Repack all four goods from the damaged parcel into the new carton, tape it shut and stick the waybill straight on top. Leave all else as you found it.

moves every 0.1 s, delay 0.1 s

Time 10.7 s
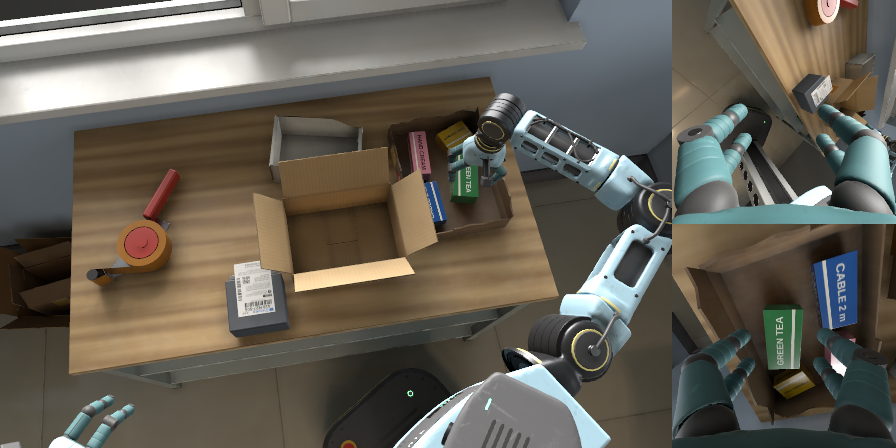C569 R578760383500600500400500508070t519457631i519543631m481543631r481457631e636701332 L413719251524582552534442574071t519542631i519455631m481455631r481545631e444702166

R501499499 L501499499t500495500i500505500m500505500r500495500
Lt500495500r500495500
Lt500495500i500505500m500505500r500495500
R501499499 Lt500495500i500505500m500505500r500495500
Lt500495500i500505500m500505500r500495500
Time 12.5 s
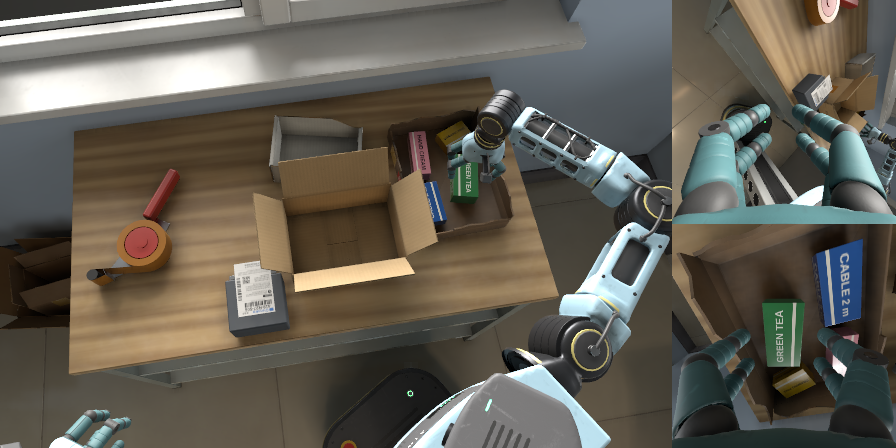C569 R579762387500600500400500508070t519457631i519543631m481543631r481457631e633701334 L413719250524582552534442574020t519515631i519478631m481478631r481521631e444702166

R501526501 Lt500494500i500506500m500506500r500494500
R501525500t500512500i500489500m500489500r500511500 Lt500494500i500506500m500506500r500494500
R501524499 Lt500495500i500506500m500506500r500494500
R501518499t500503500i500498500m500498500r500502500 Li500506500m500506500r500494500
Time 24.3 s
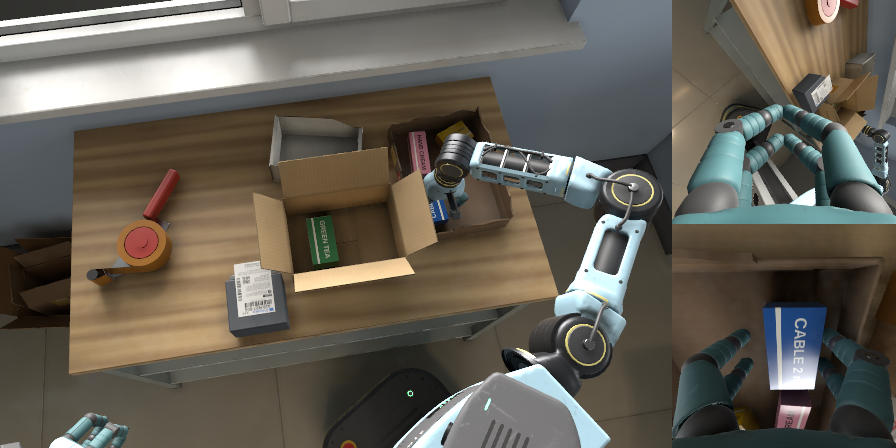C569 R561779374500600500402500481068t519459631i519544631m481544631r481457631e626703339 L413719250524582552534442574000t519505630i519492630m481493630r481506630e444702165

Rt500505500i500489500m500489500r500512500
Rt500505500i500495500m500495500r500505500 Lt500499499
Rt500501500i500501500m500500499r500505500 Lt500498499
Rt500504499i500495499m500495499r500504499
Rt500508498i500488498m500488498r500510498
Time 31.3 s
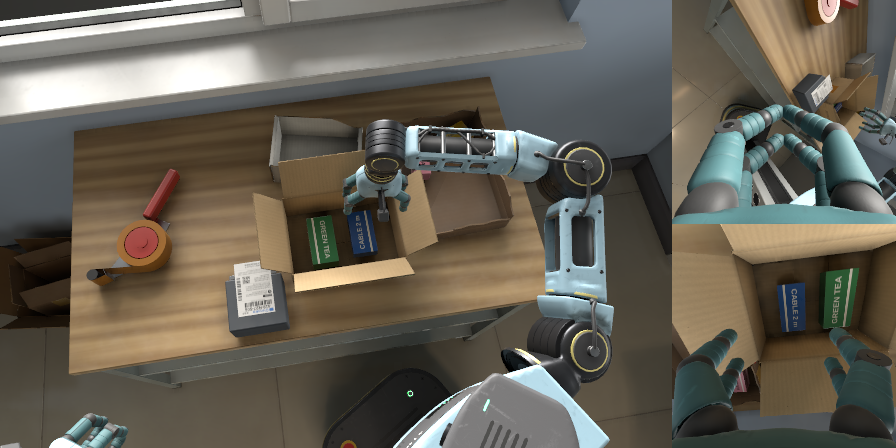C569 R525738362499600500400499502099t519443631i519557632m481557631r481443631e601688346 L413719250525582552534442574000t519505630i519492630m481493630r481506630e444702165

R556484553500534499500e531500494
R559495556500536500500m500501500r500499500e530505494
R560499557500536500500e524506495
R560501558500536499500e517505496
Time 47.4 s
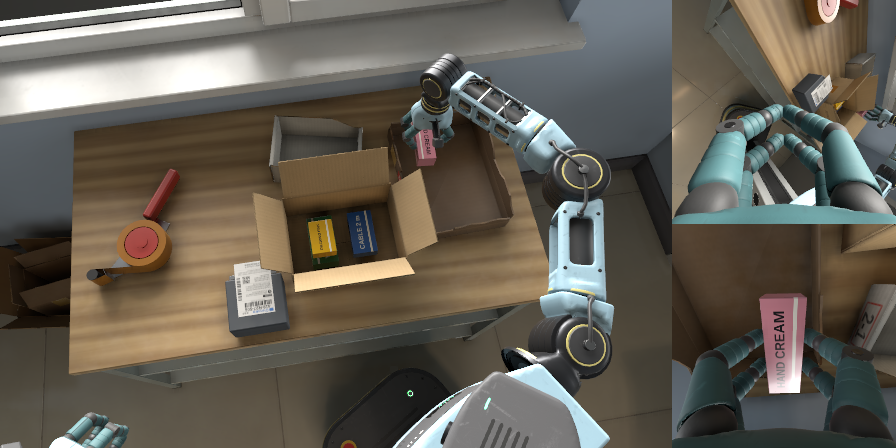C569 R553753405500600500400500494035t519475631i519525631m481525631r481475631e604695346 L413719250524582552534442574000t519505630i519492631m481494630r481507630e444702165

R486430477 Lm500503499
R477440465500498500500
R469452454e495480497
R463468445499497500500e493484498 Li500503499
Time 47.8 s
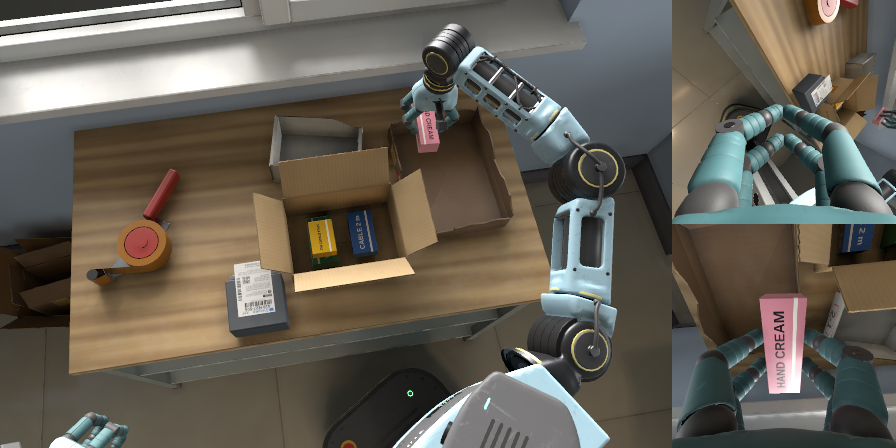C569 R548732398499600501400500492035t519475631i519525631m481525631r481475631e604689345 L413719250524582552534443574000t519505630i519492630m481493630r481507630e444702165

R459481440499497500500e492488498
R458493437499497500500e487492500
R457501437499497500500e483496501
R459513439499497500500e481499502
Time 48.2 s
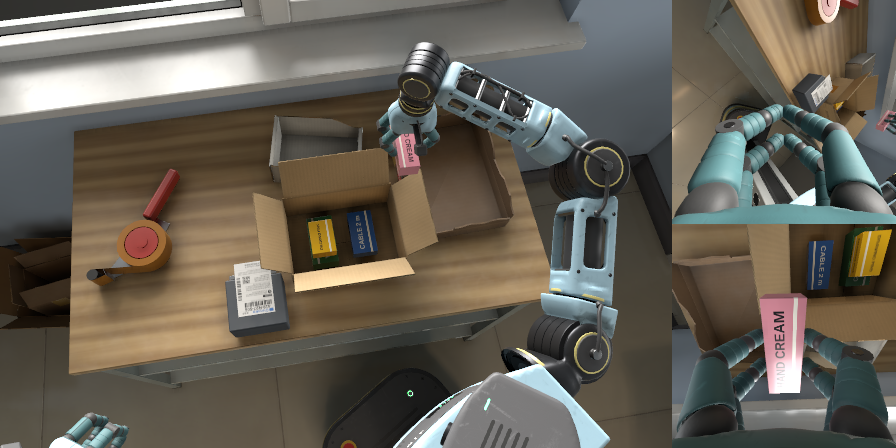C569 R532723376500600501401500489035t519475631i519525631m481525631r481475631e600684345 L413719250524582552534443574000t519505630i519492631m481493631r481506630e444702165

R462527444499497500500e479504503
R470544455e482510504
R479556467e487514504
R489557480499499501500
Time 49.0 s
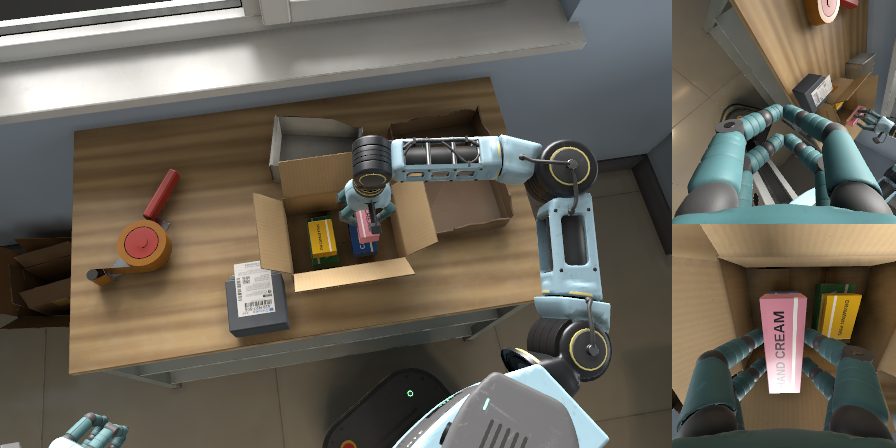C569 R517748354500600501401500485035t519475631i519525631m481525631r481475631e594690347 L413719250524582552534442574000t519505630i519492631m481493631r481506630e444702165

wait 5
R502499500
hold
hold
hold
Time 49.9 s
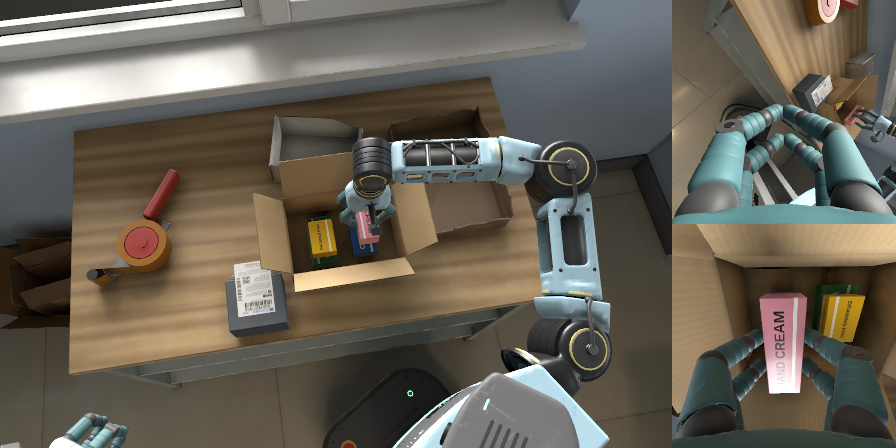C569 R517749355500600500401500485035t519475631i519525631m481525631r481475631e594691347 L413719250524582552534442574000t519505630i519492631m481493631r481506630e444702165

R501510500
R501522500
R501535500
R501541500
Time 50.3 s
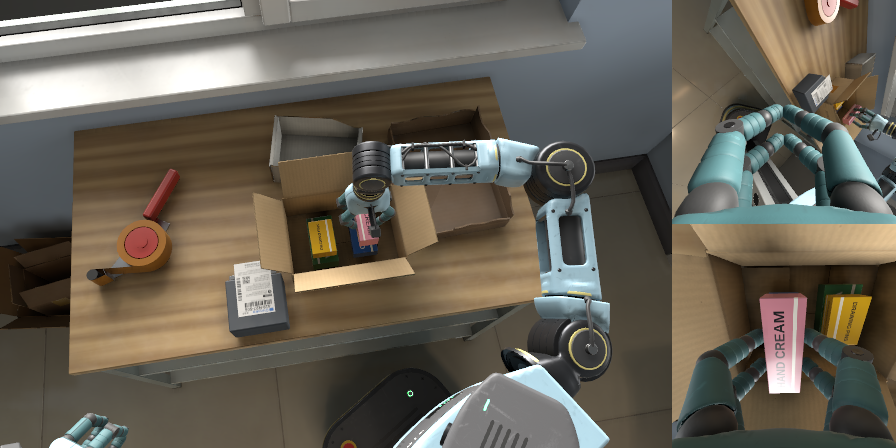C569 R517754355500600500401500485035t519475631i519525631m481525631r481475631e594692347 L413719250524582552534442574000t519505630i519492631m481493631r481506630e444702165

R502537500
R502529499
R502520499e496506501
R501514499e498502500
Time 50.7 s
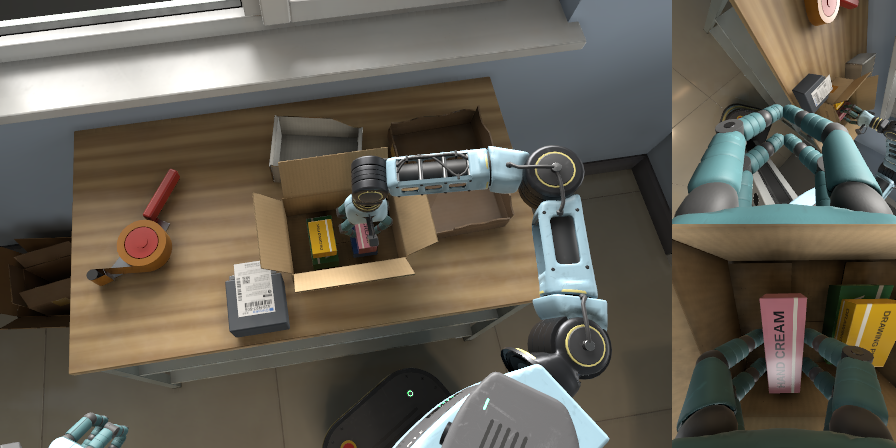C569 R517767355500600500401500485035t519475631i519525631m481525631r481475631e593697348 L413719250524582552534442574000t519505630i519492631m481493631r481506630e444702165

R501508500
hold
hold
hold
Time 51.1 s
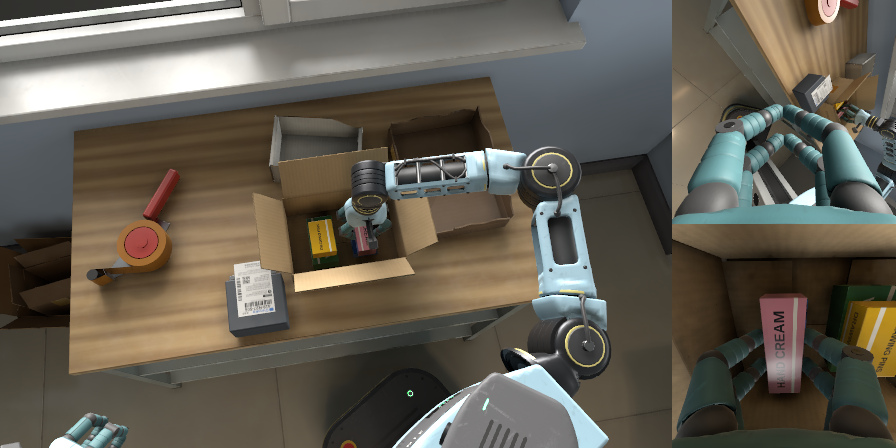C569 R517770355500600500401500485035t519475631i519525631m481525631r481475631e592698348 L413719250524582552534442574000t519505630i519492631m481493631r481506630e444703166

Rt500506498i500490497m500489497r500510497
Rt500502499i500496499m500496499r500503499
Rt500499500i500501500m500501500r500499500
Rt500497500i500503500m500503500r500497500
Rt500495500i500505500m500505500r500495500
Rt500494500i500506500m500506500r500494500
Rt500496500i500504500m500504500r500496500
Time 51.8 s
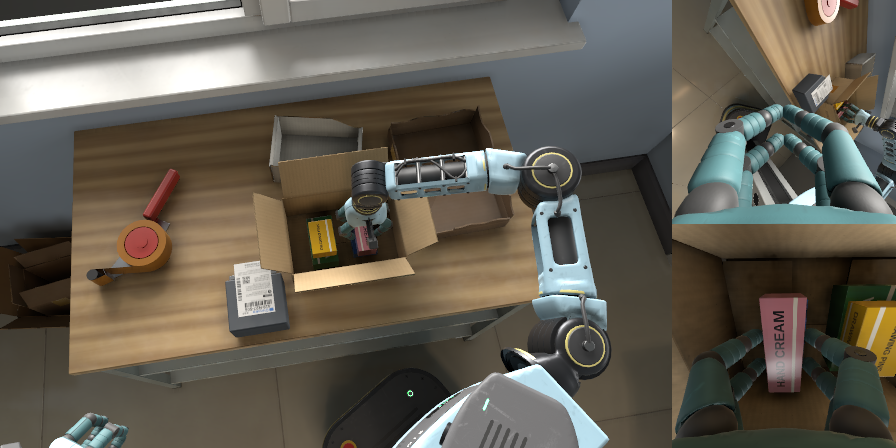C569 R517770355500600500401500485043t519470630i519529631m481529631r481471631e592698348 L413719250524582552534442574000t519505630i519492631m481493631r481506630e444703166

hold
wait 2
R501497499
R501483499
R501466500t500494500i500507500m500507500r500494500
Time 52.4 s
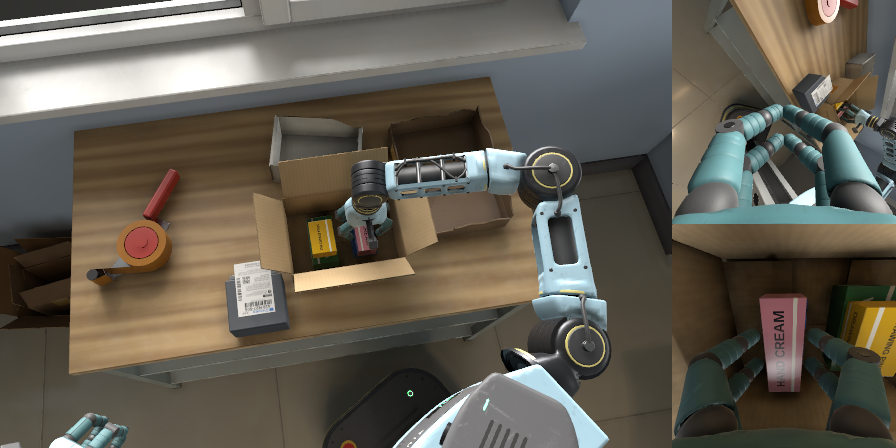C569 R517769355500600500401500485049t519467630i519532631m481532631r481468631e592698348 L413719250524582552534442574000t519505630i519492631m481493631r481506630e444703166

R501449500t500482500i500519500m500519500r500482500
R502439500t500471500i500529500m500529500r500471500 L502499501
R501434500t500476501i500526500m500526500r500474500e501475496 L504500509
R500434499499499500500i500519499m500519499r500480499e497476496 L506500518
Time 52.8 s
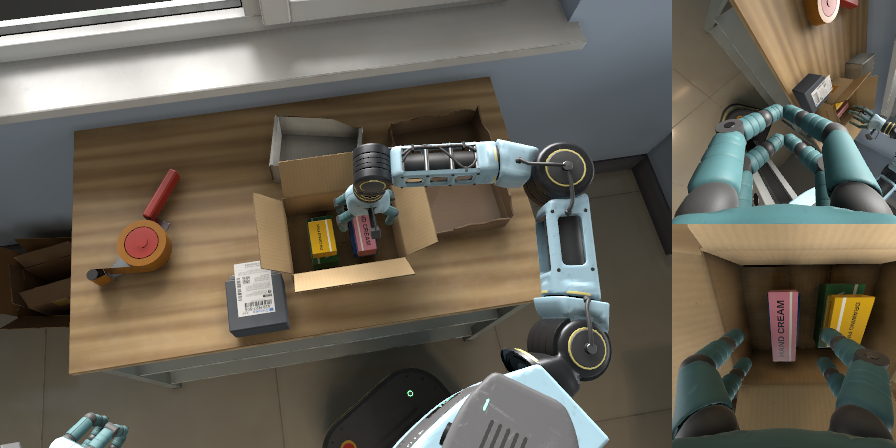C569 R517751355500600501401500485091t519445631i519552632m481552632r481448632e594693347 L413719251524582552534442574000t519505630i519492631m481493631r481506630e444703166

R492439497498494502500t500493500r500490499e492476495 L508500524
R482446494496488504500 L507500524
R468458490494480508500 L505500517
R457468487492473510500 L503500508
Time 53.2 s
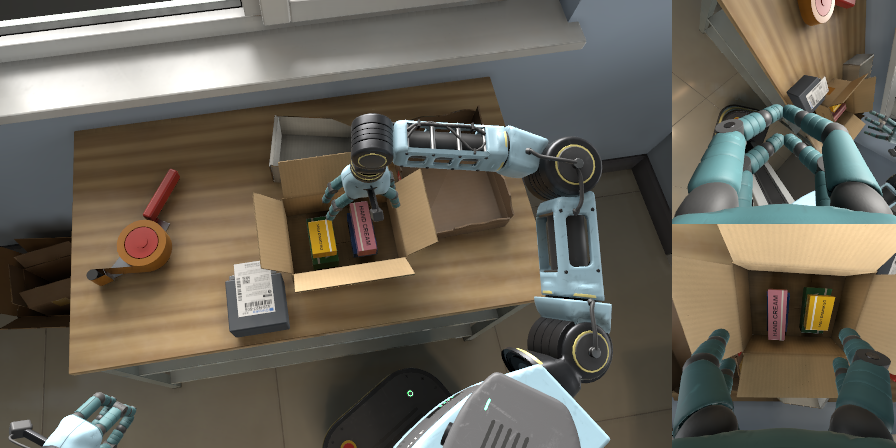C569 R512729353495600496404495473112t519434631i519566631m481566631r481434631e590684345 L415720259524582552534443574000t519505630i519492631m481493631r481507630e441698169

R449475485491469512500 Lr500496499
R447477484490467513500
R447478484490467514500
R447479484490467514500
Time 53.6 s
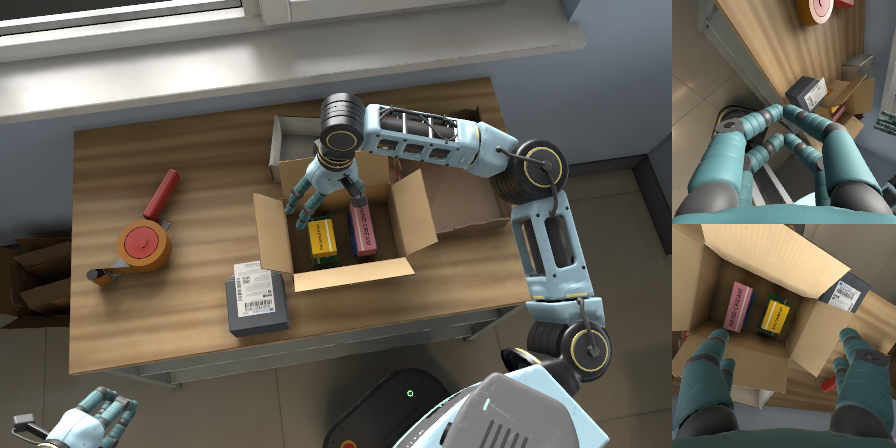C569 R495721348487598483420479444112t519434631i519566631m481566631r481434631e578684344 L415720260524582552534443574000t519505630i519492631m481493631r481506631e441697169

R449479485491469513500
R452481486492471512500
R461484488493476510500
R472489491495482508500
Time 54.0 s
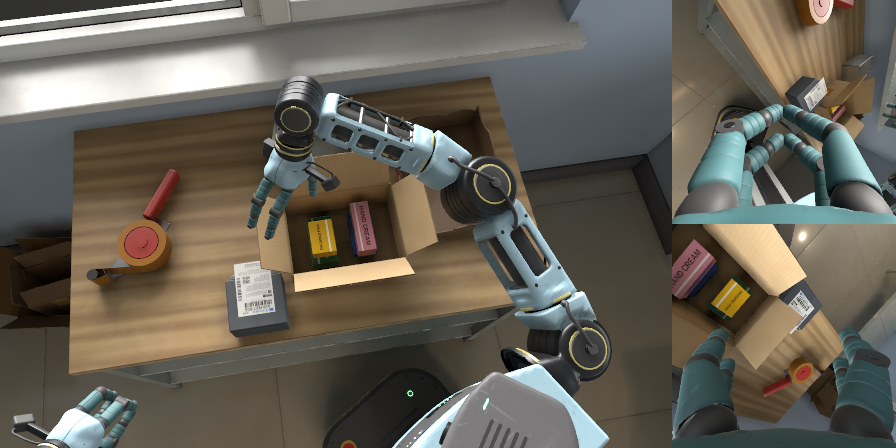C569 R475712343482592464453460421112t519434631i519566631m481566631r481434631e553684333 L415720260524582552534443574000t519505630i519492631m481493631r481506631e441698169

R485494494497490505500
hold
hold
hold
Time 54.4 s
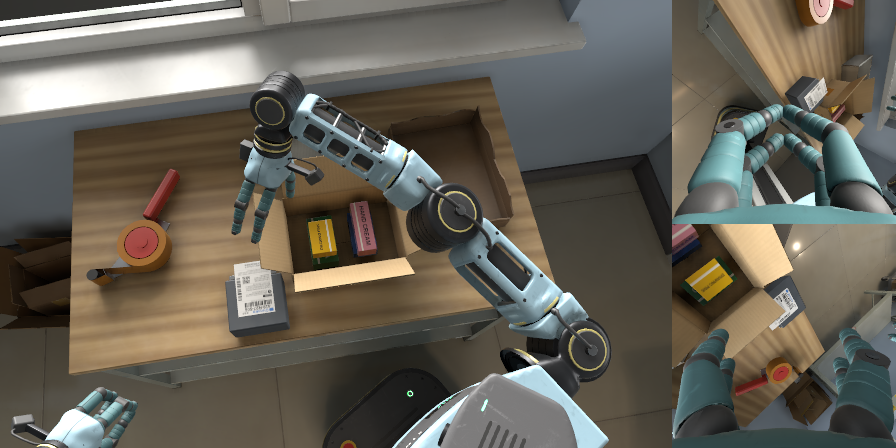C569 R471711341482590459462456419112t519434631i519566631m481566631r481434631e544684325 L415720260524582552534442574000t519505630i519492631m481493631r481506631e441698169

hold
hold
hold
R503500499
R504500498
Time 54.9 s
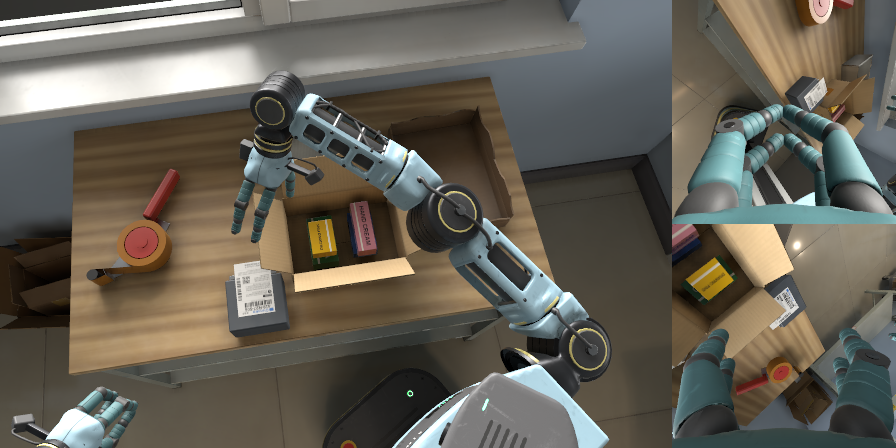C569 R471711341482590460462456419112t519434631i519566631m481566631r481434631e544684325 L415720260525582552534442574000t519505630i519492631m481493631r481506631e441698169

hold
hold
R503500499
hold
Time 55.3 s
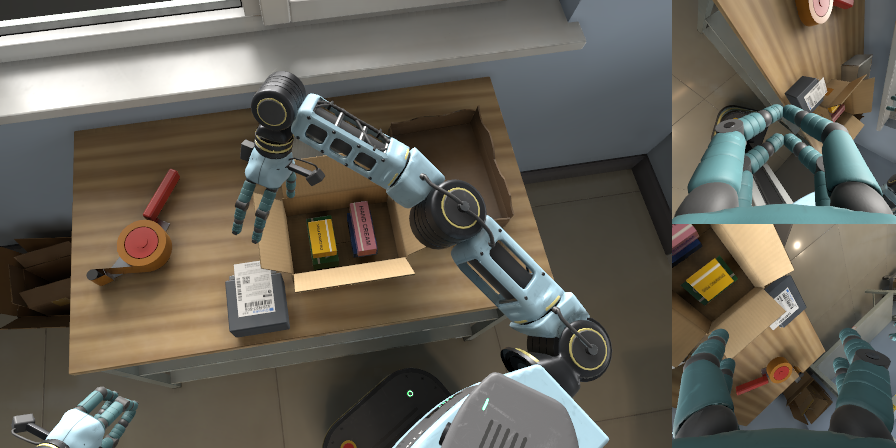C569 R471711341482590460462456419112t519434631i519566631m481566631r481434631e545684326 L416720260524582552534442574000t519505630i519492631m481493631r481506631e441698169

hold
B500501498
B500504491
B500508481
B500513471
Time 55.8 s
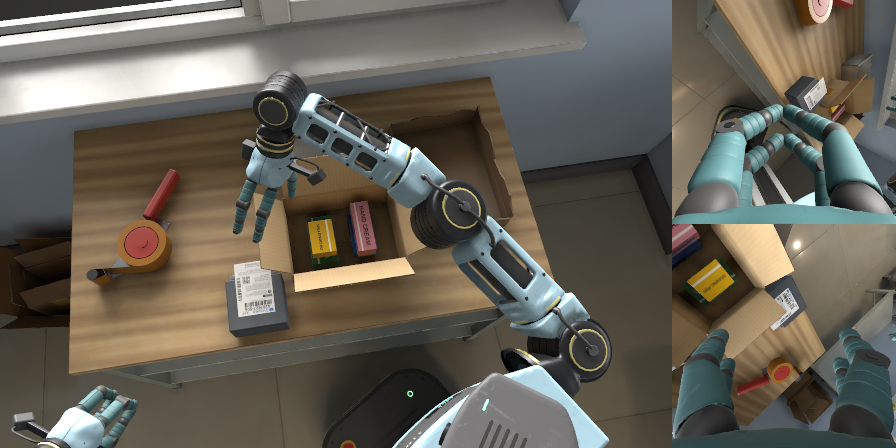C569 R472711342481590460461456419112t519434631i519566631m481566631r481434631e546684326 L416720261525582552535442574000t519505630i519492631m481493631r481506631e440698170

B500518461
B500522452
B501525444
B501528437
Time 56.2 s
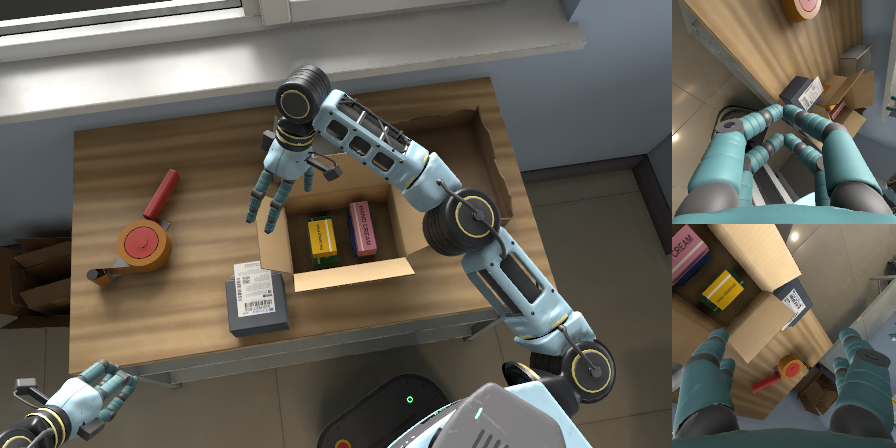C569 R481711346476590463451456425112t519434631i519566631m481566631r481434631e553684321 L414720274532582548544442569000t519505630i519492631m481493631r481506631e425698182

Lr500497498 B501530431
B501533426
B502535422
B502536419
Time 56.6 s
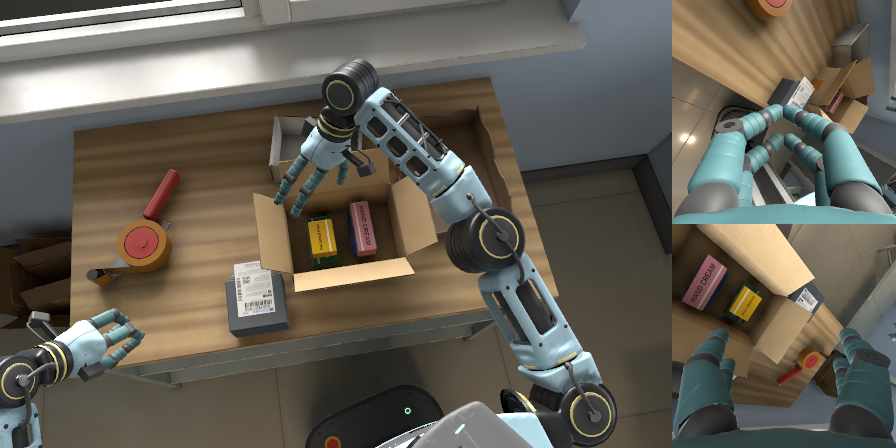C569 R496711352469590469437456436112t519434631i519566631m481566631r481434631e561684312 L416720295541582541557442558000t519505630i519492631m481493631r481506630e407698204

B502536418
B502536418
B502536419
B502535421
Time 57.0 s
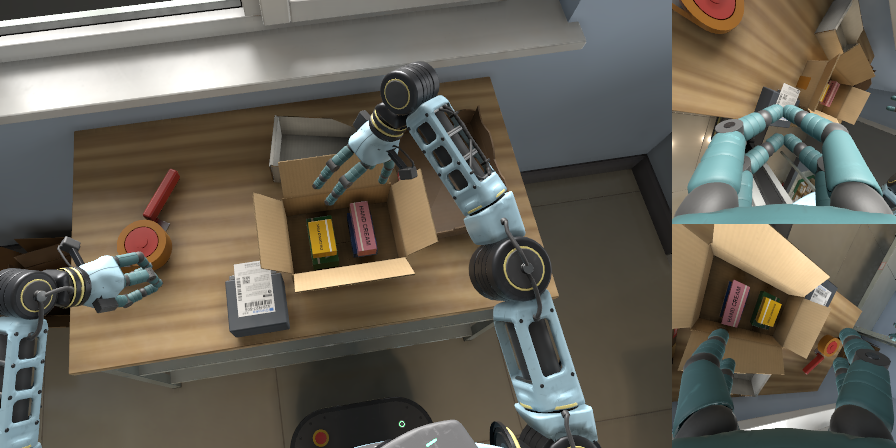C569 R512711355463590476425456451112t519434631i519566631m481566631r481434631e567684303 L422720315549582531568442545000t519505630i519492631m481493631r481506630e396697225

B502533425
B502531430
B501528437
B500525444
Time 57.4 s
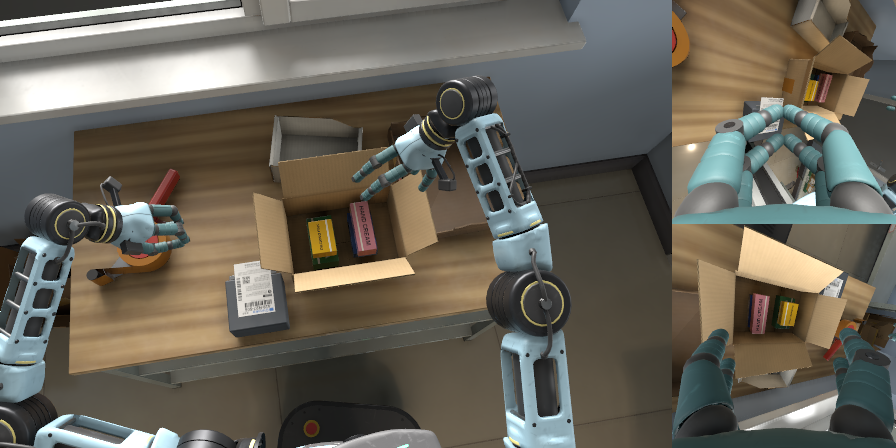C569 R529711354459590485416456469112t519434631i519566631m481566631r481434631e571684291 L433720336554582519577442528000t519505630i519492631m481493631r481506630e387697253

B500521452
B500517460
B500513470
B500509480
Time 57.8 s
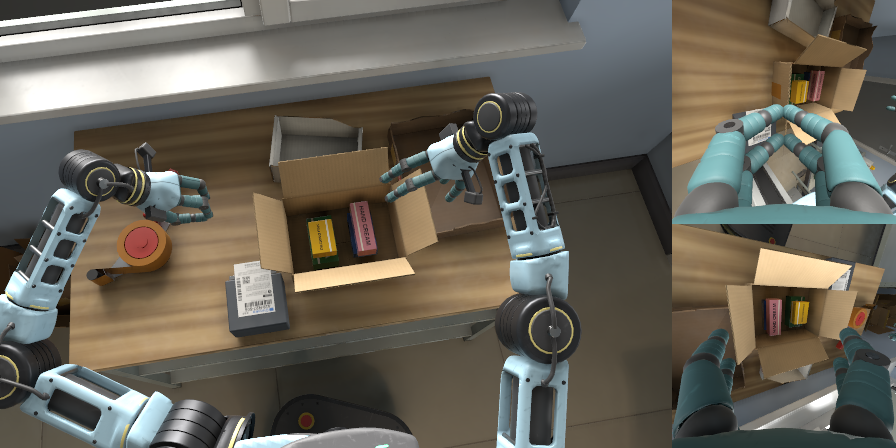C569 R541711351457590491412456482112t519434631i519566631m481566631r481434631e573684282 L442720347556582511580442517000t519505630i519492631m481493631r481506630e385697272

B500505491
hold
Lr500496499
hold
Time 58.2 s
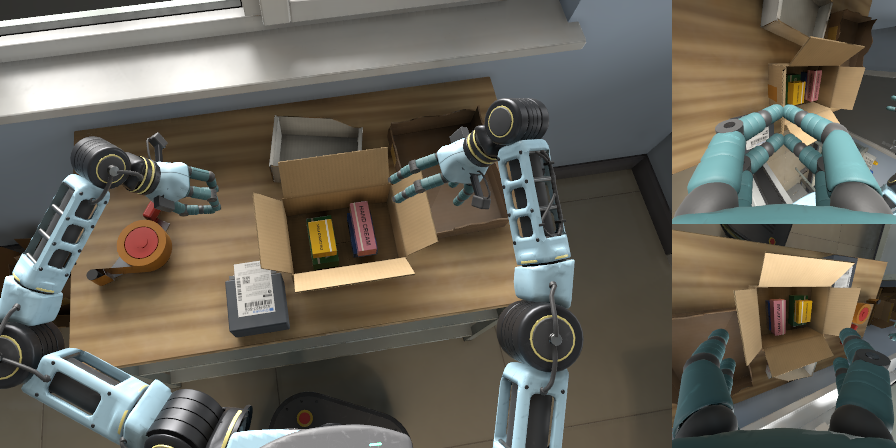C569 R543711350457590492411456485112t519434631i519566631m481566631r481434631e573684280 L445720350557582509581442514000t519505630i519492631m481493631r481506630e385698277

hold
hold
B500502498
B499510491
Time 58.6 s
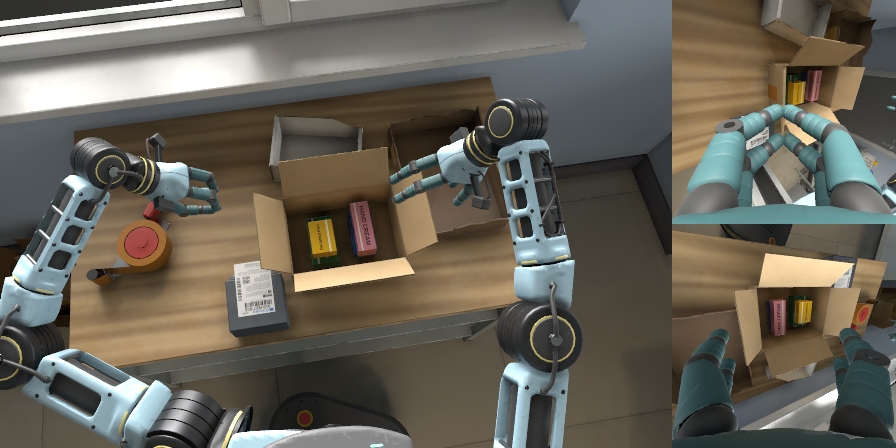C569 R543711350457590492411456485112t519434631i519566631m481566631r481434631e573684280 L445720350557582509581442514000t519505630i519492631m481493631r481506631e385698277

B498520483
B498525479
B499518485
hold
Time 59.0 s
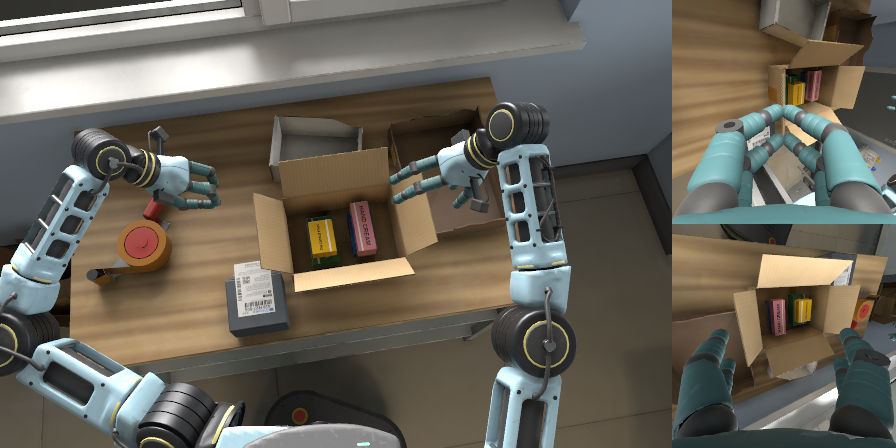C569 R542711349456590494411456489112t519434631i519566631m481566631r481434631e569684279 L444720353557582507581443511000t519505630i519492631m481493631r481506631e381698283

hold
hold
hold
hold
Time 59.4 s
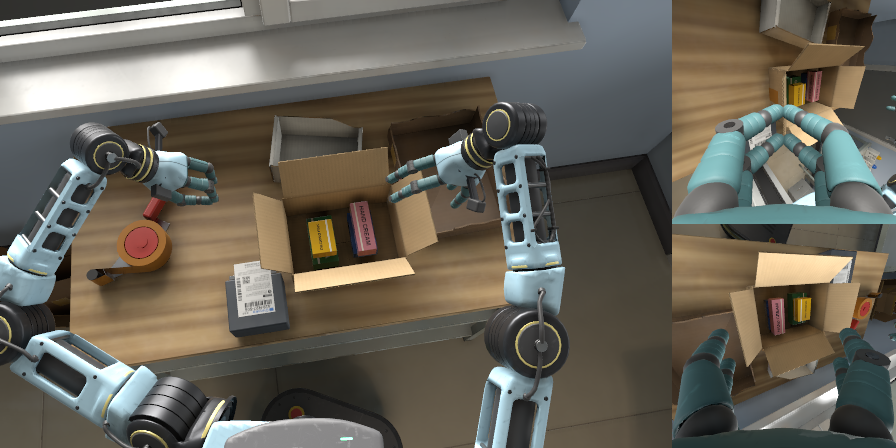C569 R543711349456590495411456490112t519434631i519566631m481566631r481434631e568684278 L445719354557582506581443510000t519505630i519492631m481493631r481506631e380697285

hold
hold
hold
hold
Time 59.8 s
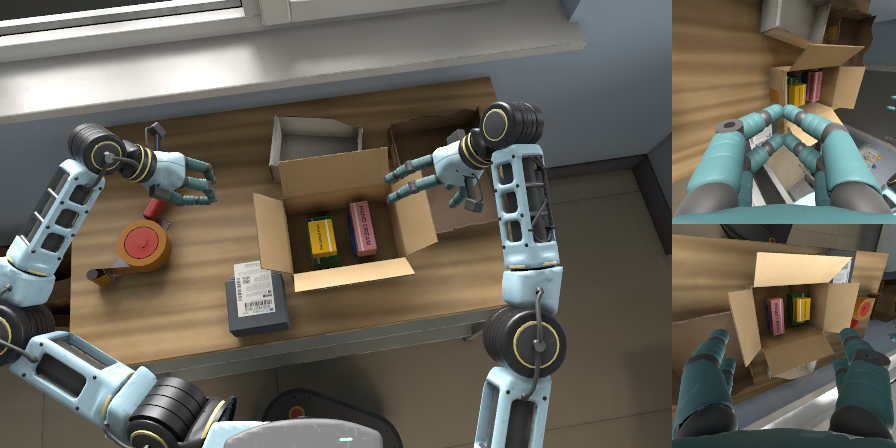C569 R541711349457590494411456490112t519434631i519566631m481566631r481434631e568684278 L443720354557582506581442510000t519505630i519492631m481493631r481506631e380698285

hold
hold
R500513498 L504512497500499500500
R501527497500499501500 L510526495
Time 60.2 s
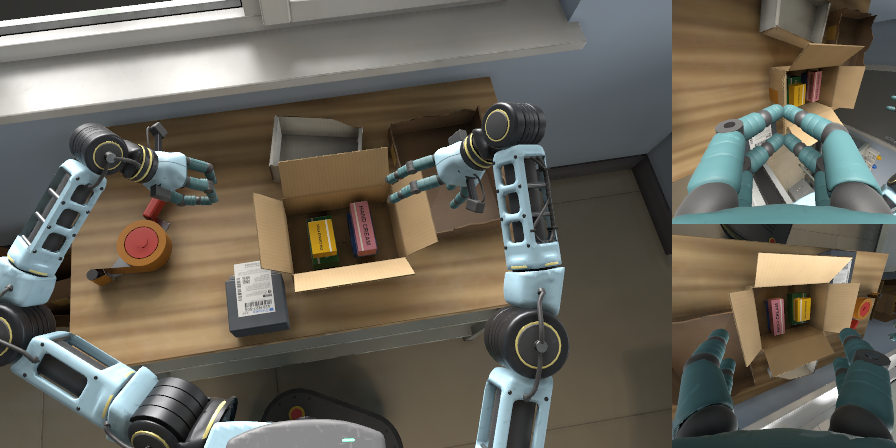C569 R542711349456590495411456490112t519434631i519566631m481566631r481434631e568684278 L443720354557582506581442510000t519505630i519492631m481493631r481506631e380698285

R503542498 L515541493500498500500
R503549498500498502500 L516549494501498499500r500497498
R502553498 L516554495501498498500
R501553498500498502500 L514554497501498497500
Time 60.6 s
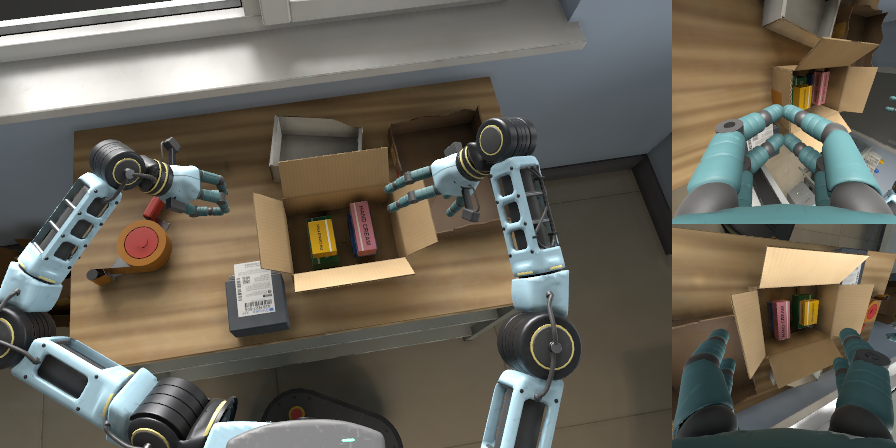C569 R542723349456589494411455489112t519434631i519566631m481566631r481434631e575691278 L448732353557582507581442511000t519505630i519492631m481493631r481506631e379701283

R502547498e508522499 L512549498501499496500
R500538498 L511538499
R491519496 L516519500501500498500
R479501494 L523501502
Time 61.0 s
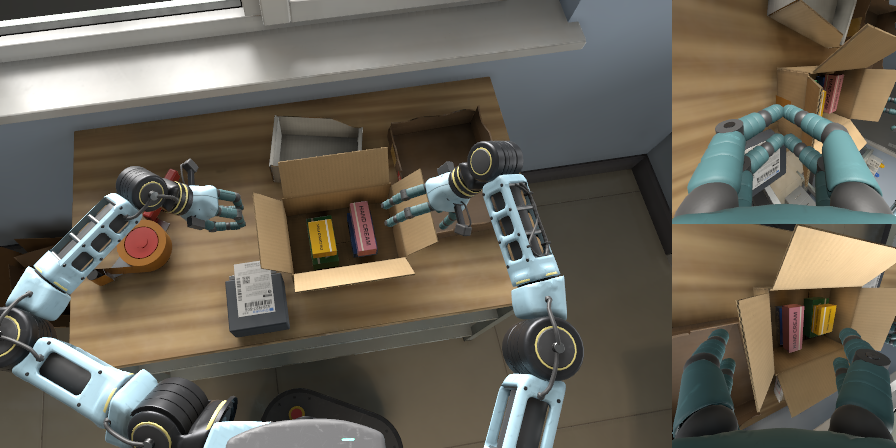C569 R542741349454589493412454487112t519434631i519566631m481566631r481434631e579699277 L452750352560579509578439512000t519505630i519492631m481493631r481506630e378703282

R472486493501500499500 L529486503500500501500e510488520
R469480493501500497500 L531478504500500504500e513486524
R467482493501500495500 L533478504499500506500e517483526
R465488493501500493500 L535483504499500507500r500497499
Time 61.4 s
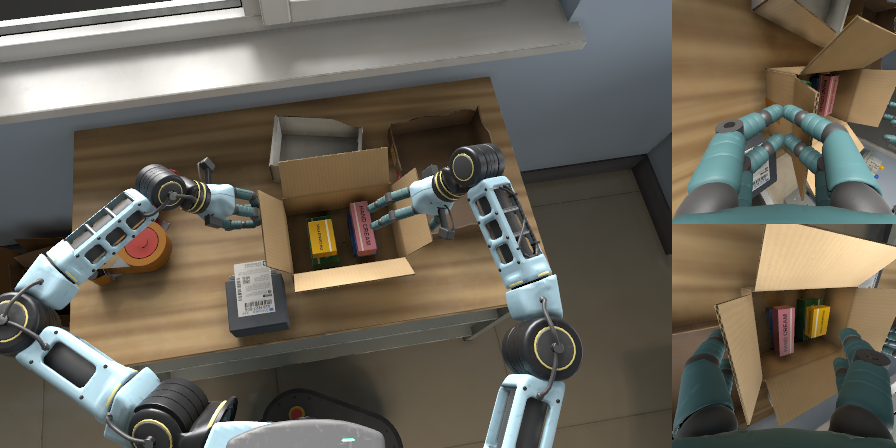C569 R534739348456589493412455487112t519434631i519566631m481566631r481434631e579699278 L461748354559580509579440512000t519505630i519492631m481493631r481506630e381700288

R462497492501500492500 L537491504499500508500
R460505492502500491500t500501500 L539500504499500508500t500488494i500518490m500517490r500483491
R460515492502500490500r500501501e475496507 L538510504499499507500t500479488i500531479m500530479r500470480
R463524493502500488500 L536518504500499506500t500475483i500536471m500536471r500465472
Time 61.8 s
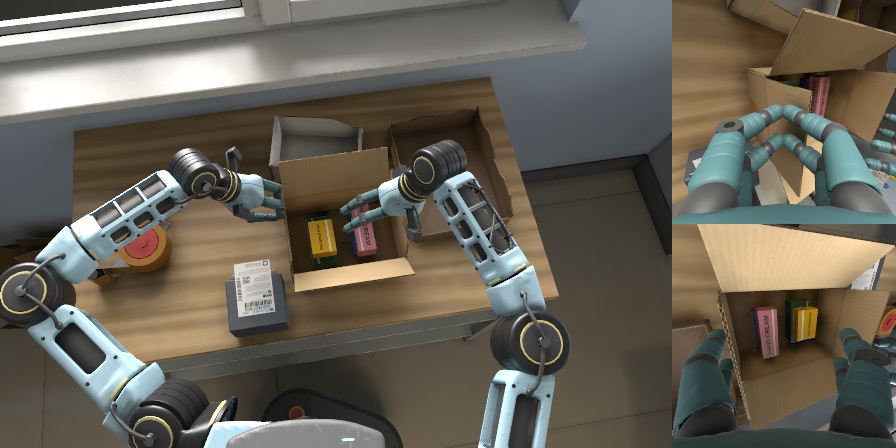C569 R521737346464593494408464487112t519433631i519566631m481566631r481433630e573696280 L473744356551585507585448513000t519504630i519493630m481494630r481505630e390693298

R469531494503500485500 L528524503500500504500t500476484i500536472
R475536495503500483500t500503501r500503501 L522526502r500466473
R482541496503500481500 L514524501m500536472
R488543497503500481500r500503501 L508519501
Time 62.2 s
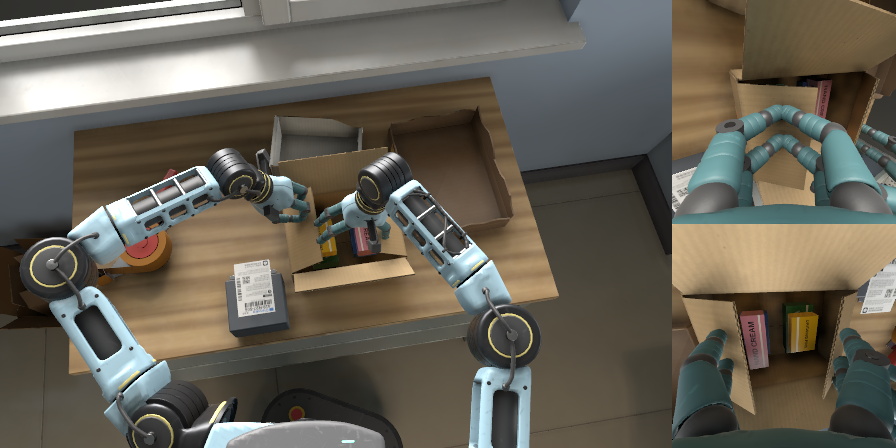C569 R510747344482598497403482486112t519433630i519566631m481566631r481433631e562696282 L484751357546588507587453513000t519503629i519493630m481494630r481504629e399690306

R495532498503500486500t500502501 L504512500t500476484i500537472
hold
Rr500501501
Rt500499500
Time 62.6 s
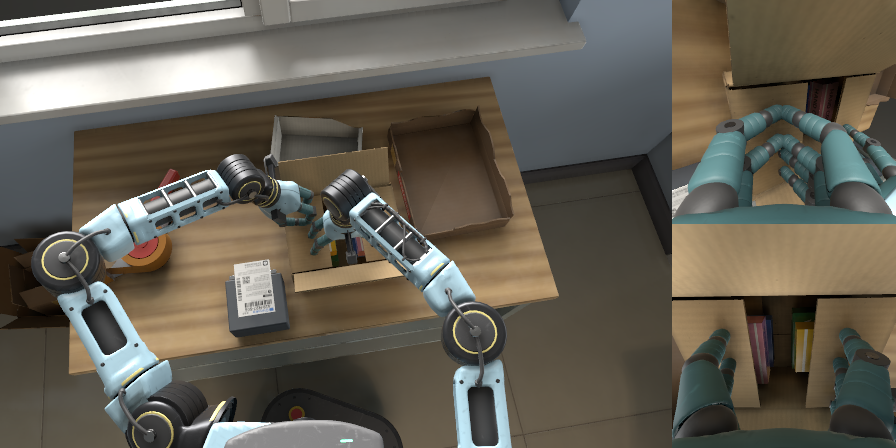C569 R507758344500600500401500485112t519436632i519566631m481566631r481435631e554699283 L486756357546588507587453513000t519503629i519493630m481494630r481504629e401691308

R501501499
Ri500500501 L499497499t500479486i500534475m500533475r500469476
Rt500498500r500499500 L498483500502500502500t500484491i500526483m500525483r500477484
Rt500498499 L496467502503499505500t500491495i500517490m500517490r500485491e501485497
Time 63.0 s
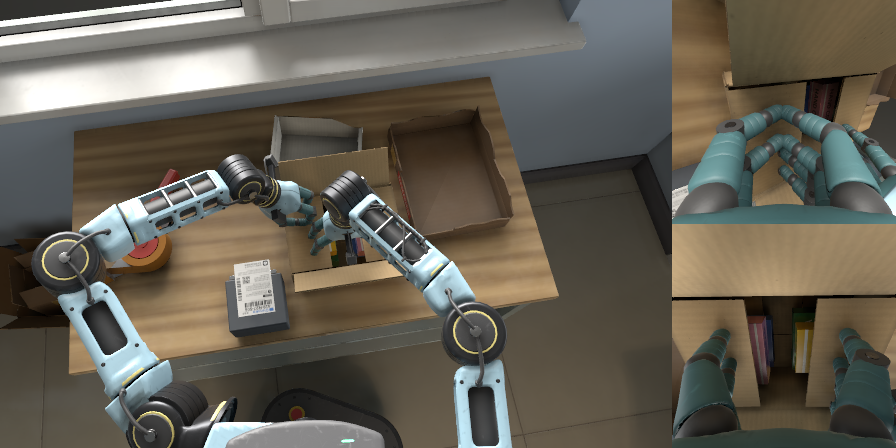C569 R507758344500600500401500485112t519435632i519566631m481566631r481435632e554699283 L486756357546588507587453513000t519503629i519493630m481494630r481504629e401691308

Rr500499499 L495451505504499507500t500497498i500508496m500507496r500495497e503477496
L494445510505500508500t500501500i500501499m500500499r500501500
L496450524506500507500t500501500
Ri500501499r500499499 L498462540507500506500
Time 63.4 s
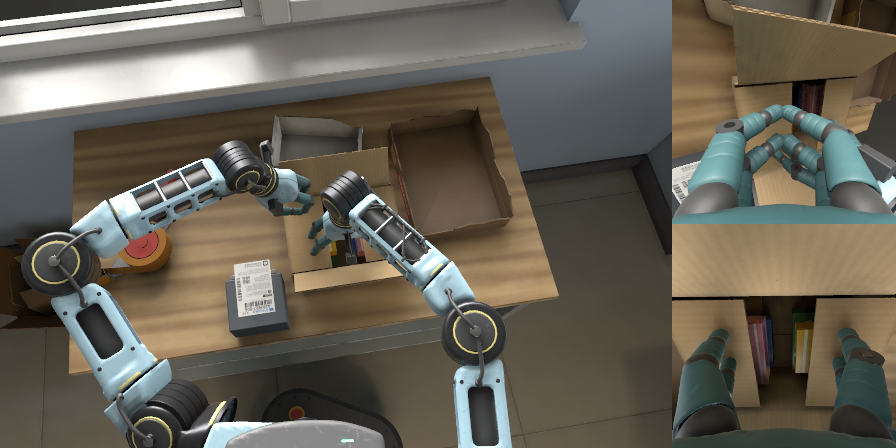C569 R507758344500600500401500485112t519434631i519566632m481566631r481435632e554699283 L484742359541591511590458512000t519505630i519492630m481493630r481506629e401685307

L501478554507500504500
Rt500499500m500501500 L503490560507500503500
Rr500499500 L504499563507500502500t500502501i500499501m500498501r500502501
L505507560507499501500m500499501
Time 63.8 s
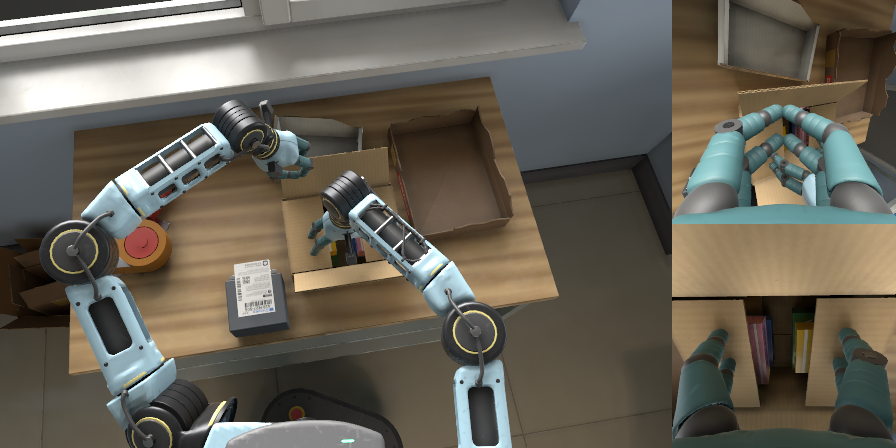C569 R507758344500600500401500485112t519434631i519566631m481566631r481435631e554699283 L484732379535592518593463508000t519506630i519492630m481492630r481507630e414682313

L506525545506499500500i500500501r500501501
Rm500501500 L506540527t500500501i500502501m500501501r500499501
Rr500498499 L505540505503500500500t500499500i500503500m500502500e505513505
L505528489t500498500m500503500r500498500
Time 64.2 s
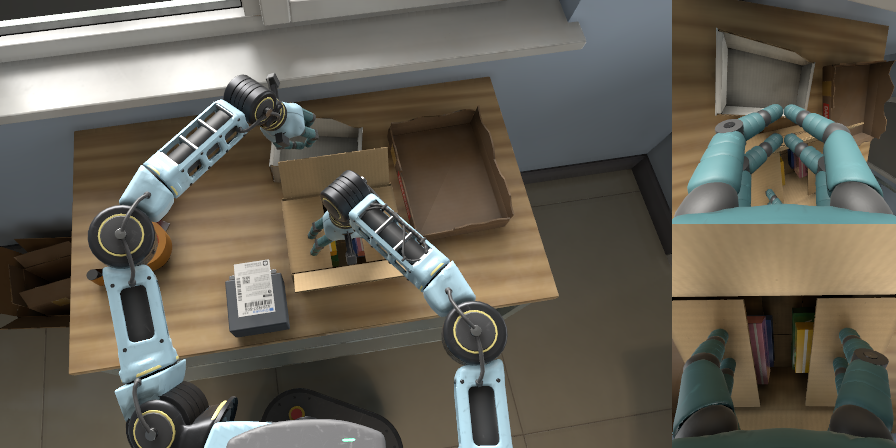C569 R507758344500600500401500485112t519434631i519566631m481566631r481434631e554699283 L485739394535591523593463507000t519508631i519492631m481491631r481508631e423687318

L506507476t500491495i500515492m500514493r500486493
L506491469t500482489i500528481m500527482r500473482
Rr500499500 L506484465t500480487i500531477m500530478r500470478
Rt500500499 L506486462t500487492i500522486m500521487r500479486
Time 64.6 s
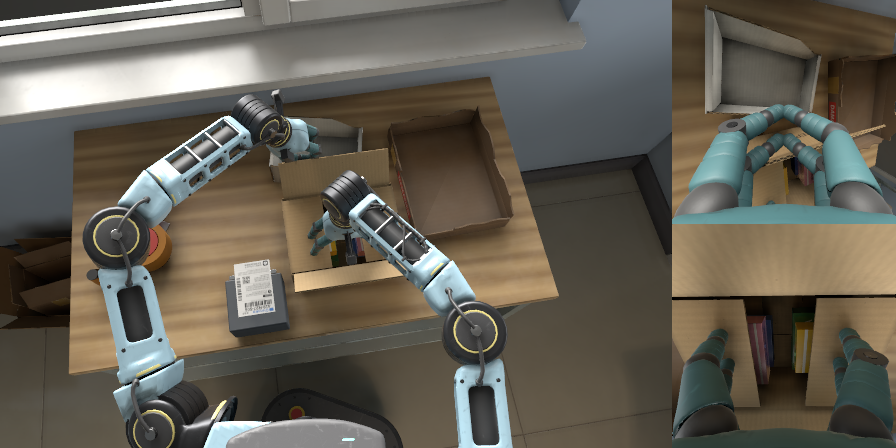C569 R507758344500600500401500485112t519433631i519566631m481566631r481433631e554699283 L487743387535590525593463506000t519505629i519495630m481495630r481505630e417685315

L506493460t500494497i500512493m500511494r500488493
Rr500501500 L505500459t500501500i500502498m500501499r500498498
L501508460t500502500i500500499m500499499r500500499
L498515463r500500499
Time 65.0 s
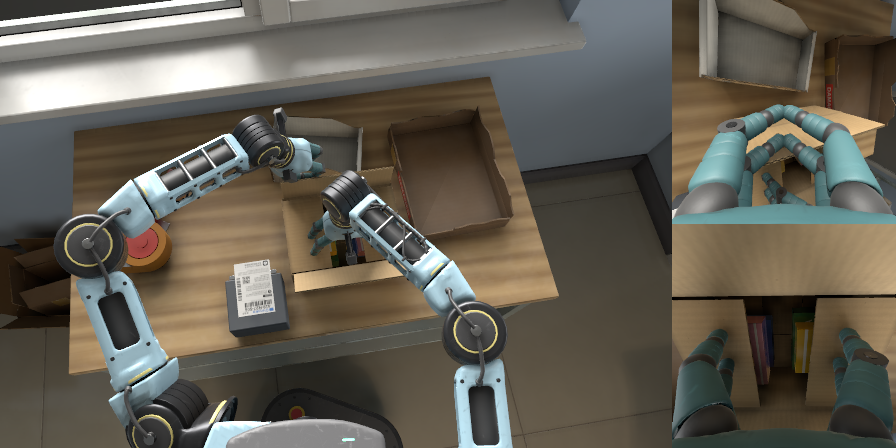C569 R507758344500600500401500485112t519434630i519566631m481566631r481433631e554699283 L489741373534591525593463506000t519506630i519494630m481494630r481507630e410682311

Rt500500501 L492521467e483503491
Ri500501500 L488526472t500495498i500508496m500505497r500492496
L486526479498500500500t500485492i500522486m500517489r500477486
Rr500501501 L486526486497500500500t500483490i500526482m500520486r500472481e488518497
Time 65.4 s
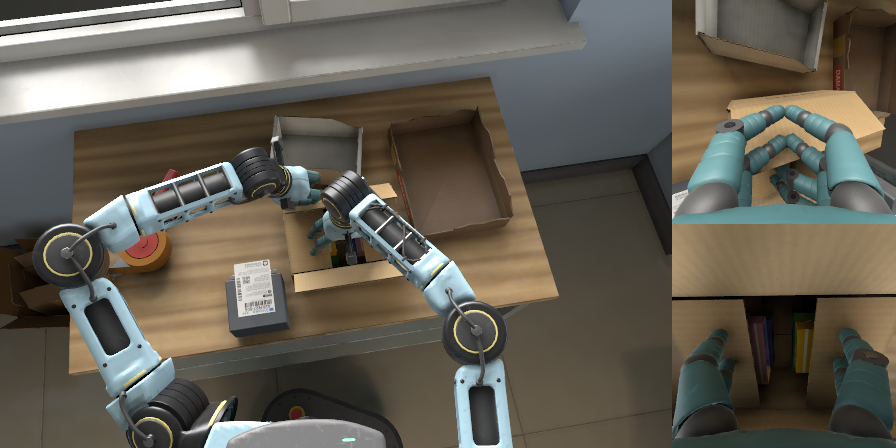C569 R507758344500600500401500485112t519434631i519566631m481566631r481433631e554699283 L486748362535590525593463506000t519507629i519494629m481498627r481509630e403684308

Rt500501500m500500499 L489524493496500500500t500490495i500516490m500510494r500481489e493517500
L493521497t500497499i500507497m500501500r500491496e496514501
L496514499t500503501i500498500m500493503r500499499
Lt500503501m500492503r500499499
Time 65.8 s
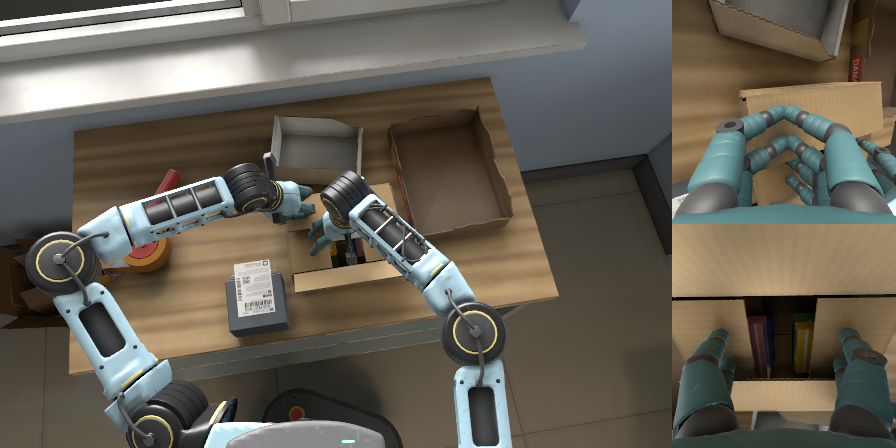C569 R507758343500600500401500485112t519434631i519567631m481566631r481434631e554699283 L483755360535591522592462508000t519506629i519495629m481499626r481509630e401688307

L499503500i500499500r500499499
Rm500499500 Lt500497498i500506497m500499500r500491496
Ri500500499 Lt500485492i500521487m500512492r500477486
Ri500499500m500499501 Lt500477485i500532475m500523481r500467474
